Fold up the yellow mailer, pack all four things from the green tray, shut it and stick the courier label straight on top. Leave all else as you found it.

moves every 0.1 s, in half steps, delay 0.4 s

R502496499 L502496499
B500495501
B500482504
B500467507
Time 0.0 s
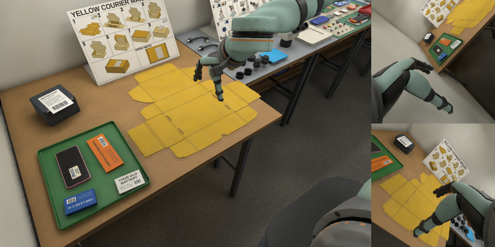C546 R515598374500600500446500584080t513490603i518589604m503589605e594535384 L468596251500600500554500416081t513510603i518411604m503411605e516594185

R516498508 L516490508 B500457508
B500455509
B500461508
B500474505
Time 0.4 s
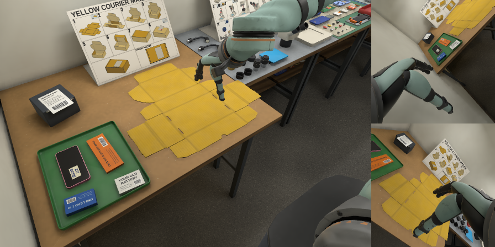C546 R516598374501600500446500584080t513490603i518589604m503589605e596535386 L469597251501600500554500416081t513510603i518411604m503411605e520594186

hold
hold
hold
hold
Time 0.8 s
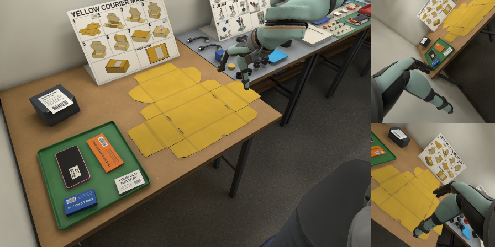C546 R533598386499600499444500583080t513490603i518589604m503589605e609535397 L490595261499600499557500418081t513510603i518411604m503411605e537594194

hold
hold
hold
hold
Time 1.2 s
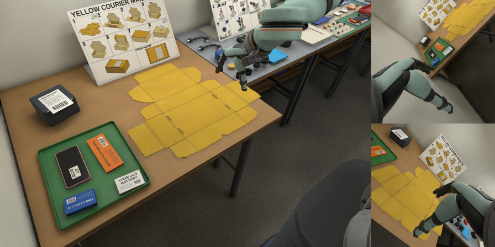C546 R531598384501600500443500582080t513490603i518589604m503589605e610535398 L488597259501600500557500418081t513510603i518411604m503411605e540594196

hold
R502498499498500501500
R505498497493504504500
R503500490481510508500e505502503
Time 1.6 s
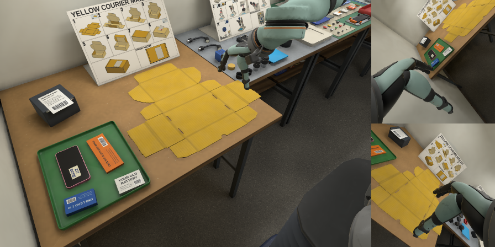C546 R532598385500600500443500582080t513490603i518589604m503589605e611535398 L489596260500600500557500418081t513510603i518411604m503411605e540594196

R499502481470514511500e507504506
R495500472459520514500e511512513
R493494465447528519500e516516517
R489488462434536522500e522516518
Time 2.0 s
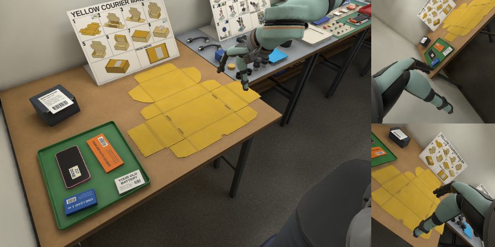C546 R532598384498600495445503584080t513490603i518589604m503589605e611535398 L489596260500600500557500418081t513510603i518411604m503411605e540594196

R484478459422542521500e522518518
R481464456414548521500e527526522
R475454452404550520500e525530521
R469442453397546520500e520532518
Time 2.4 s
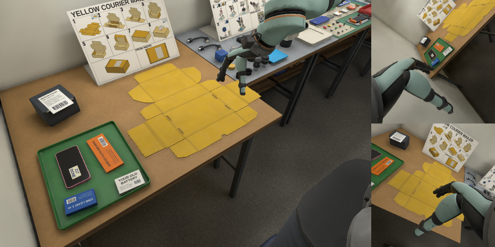C546 R529598376482591463459527587080t513490603i518589604m503590605e614537401 L489596260500600500557500418081t513510603i518411604m503411605e540594196

R462438455394540519500e516548519
R457436460395534520500e503554513
R451442466401528523500e492564508
R446452477407528529500e481576501
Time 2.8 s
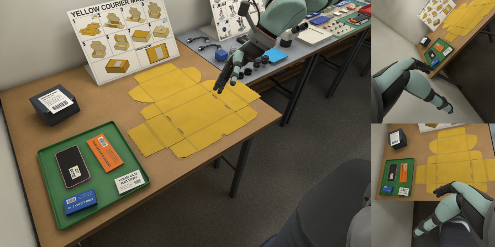C546 R523589365450547427480576562080t513490603i518589604m503590605e619542405 L489596260500600500557500418081t513510603i518411604m503411605e540594196

R441470495416534529500e474588495
R437488521424546523500e467594485
R438508554424562513500e470596480
R445518599413578500500e478594475
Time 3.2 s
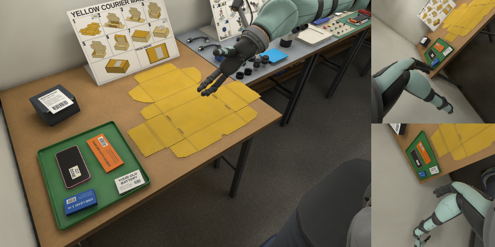C546 R511574357430479432474596498080t513490603i518589604m503590605e619552407 L489596260500600500557500418081t513510603i518411604m503411605e540594196

R463522656393590488500e486590476
R497520706368596490500e497580479
R542526734349600501500e507568483
R580540728346598513500e512556487
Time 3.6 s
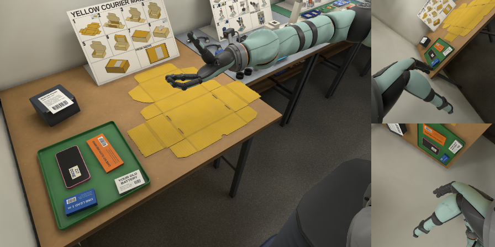C546 R498571364420444477454581462080t513490603i518589604m503590605e613570405 L489596260500600500557500418081t513510603i518411604m503411605e540594196

R606560695356592522500e516550488
R618576655367588527500e516544488
R620588618379584526500e516538488
R616592586392580523500e515534490
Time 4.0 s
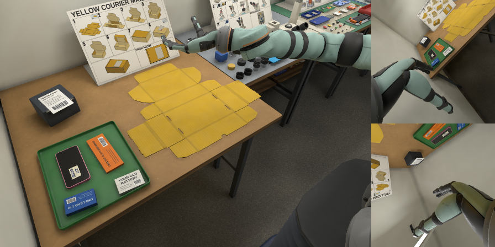C546 R499579416445490583418526449080t513490603i518589604m503590605e613587401 L489596260500600500557500418081t513510603i518411604m503411605e540594196

R608588560406574521500e515530491
R599580539417566517500
R585568522430556513500
R571556513444546510500
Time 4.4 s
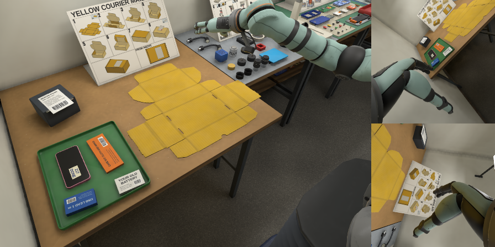C546 R526599447494570572402483509080t513490603i518589604m503590605e617596399 L489596260500600500557500418081t513510603i518411604m503411605e540594196

R556544507455538507500
R543532503468528504500
R527518501481516501500
R515506500489508501500
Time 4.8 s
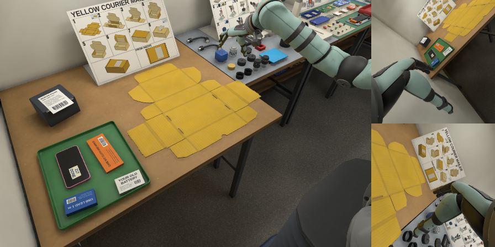C546 R546617453505598519420493559080t513490603i518589604m503590605e621603397 L489596260500600500557500418081t513510603i518411604m503411605e540594196

hold
R502498499
hold
hold
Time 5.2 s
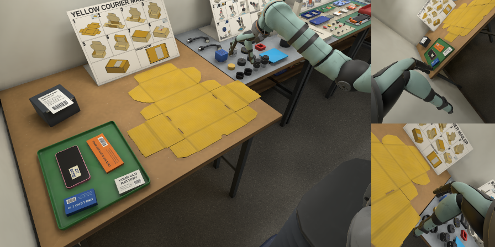C546 R553624453504600497432505573080t513490603i518589604m503590605e622605396 L489596260500600500557500418081t513510603i518411604m503411605e540594196

hold
hold
R506494500
hold
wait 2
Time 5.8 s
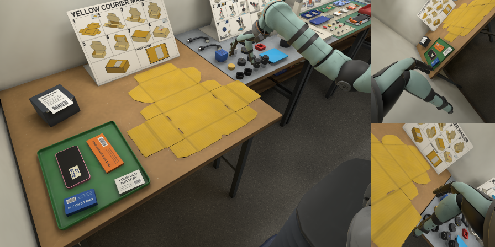C546 R554624453503600496432505573080t513490603i518589604m503590605e622605396 L489596260500600500557500418081t513510603i518411604m503411605e540594196

L490526545498504499500
L476554591498506499500e424532538
L468562607498508499500e413538549
L468562607498508499500e414532558
L470562606498508499500e421534566
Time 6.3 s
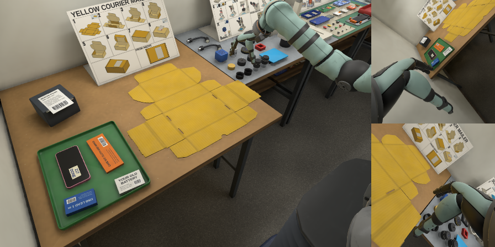C546 R554624453503600496432505573080t513490603i518589604m503590605e623605396 L489596260500600500557500418081t513510603i518411604m503411605e540594196

L474560607500508500500e427538574
L475556611499508502500e427532582
L474548615499508502500e428528591
L477538620500506500500e434524601
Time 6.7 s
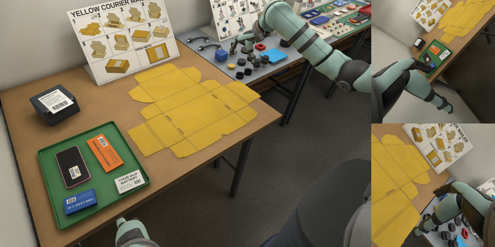C546 R554624453504600496432505573080t513490603i518589604m503590605e622605396 L482610282502600498552497415081t513510603i518411604m503410605e522600206

L482528623e442522609
L485514626501502502500e449520617
L489504629e457516625
L492496630e466510628
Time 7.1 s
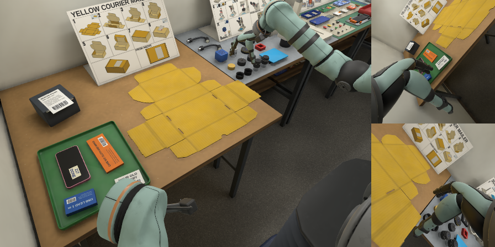C546 R554624453503600496432505573080t513490603i518589604m503590605e623606396 L475623306503600495547495412081t513510603i518411604m503410605e505607223

L497488629e478504631
L497486629e488500631
L496486631e498492632
L497486629e507484630
